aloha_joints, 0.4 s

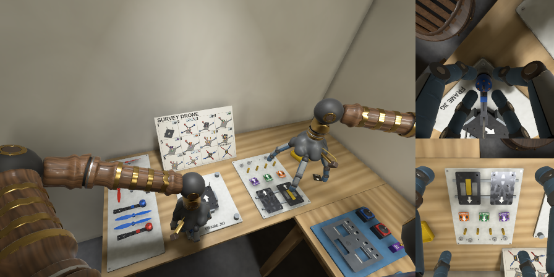R joints 82 89 -95 134 86 -87 7, 475 -381 230, 0 0 -100, 71 71 0, 195, tips 0 -110 179, 109 0 179, 0 109 179, -109 0 179. L joints 33 88 -121 128 68 -68 9, 448 75 55, 0 1 -100, 2 100 1, 42, tips 0 31 178, 31 0 179, 0 -31 179, -30 0 179. Torso joints 430. Base. Camera 116 170 852, 68 -28 -68, -33 -94 6
[0.572, 1.527, -2.109, 2.233, 1.185, -1.189, 0.157, 0.21, 0.000, 0.031, 0.178, 0.031, 0.000, 0.179, 0.000, -0.031, 0.179, -0.030, 0.000, 0.179, 1.431, 1.562, -1.659, 2.334, 1.500, -1.513, 0.119, 1.00, 0.000, -0.110, 0.179, 0.109, 0.000, 0.179, 0.000, 0.109, 0.179, -0.109, 0.000, 0.179, 0.430, 0.000, 0.000, 0.000]

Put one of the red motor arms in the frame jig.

[0.684, 1.538, -2.032, 2.273, 1.232, -1.247, 0.515, 0.22, 0.000, 0.031, 0.178, 0.031, 0.000, 0.179, 0.000, -0.031, 0.178, -0.031, 0.000, 0.179, 1.430, 1.560, -1.661, 2.334, 1.497, -1.512, 0.120, 1.00, 0.000, -0.110, 0.179, 0.109, 0.000, 0.179, 0.000, 0.109, 0.179, -0.109, 0.000, 0.179, 0.431, 0.000, 0.000, 0.000]
